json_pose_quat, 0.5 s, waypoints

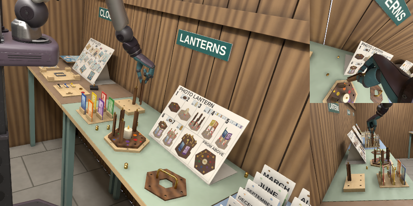R 527 -105 286, 2 -3 -100, 94 -33 3, 0, tips 15 34 124, 17 53 125, 7 44 70, -10 40 62, -20 37 57. Base. Camera -48 -1110 646, 51 78 -37, 86 -48 16
{"arm": {"position": [0.527, -0.105, 0.286], "rotation": [0.016, 0.815, 0.579, -0.001], "gripper": 0.000, "thumb": [0.015, 0.034, 0.124], "index": [0.017, 0.053, 0.125], "middle": [0.007, 0.044, 0.070], "ring": [-0.010, 0.040, 0.062], "little": [-0.020, 0.037, 0.057]}, "base": [0.000, 0.000, 0.000]}

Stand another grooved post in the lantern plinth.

{"arm": {"position": [0.519, -0.180, 0.206], "rotation": [0.017, 0.739, 0.673, -0.001], "thumb": [0.017, 0.051, 0.118], "index": [0.019, 0.038, 0.119], "ring": [-0.010, 0.041, 0.062], "little": [-0.019, 0.037, 0.058]}}
